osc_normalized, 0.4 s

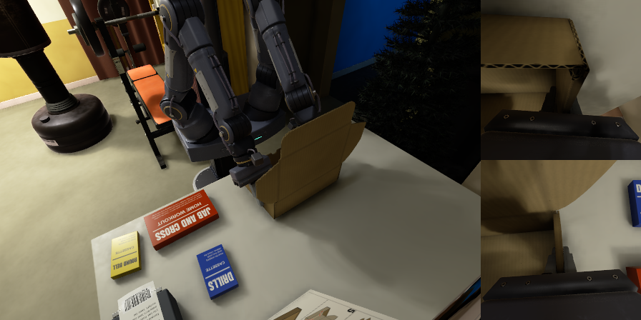R 520 -113 25, 53 5 -85, 9 -100 0, 9. L 504 126 35, 54 13 -83, -8 99 10, 19. Base. Camera 905 -318 611, -67 26 -69, 44 89 -9

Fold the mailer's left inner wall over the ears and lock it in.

[0.000, 0.000, 0.000, 0.000, 0.000, 0.000, 0.87, 0.002, 0.001, 0.003, 0.004, 0.000, -0.003, 0.75, 0.000, 0.000, 0.000]
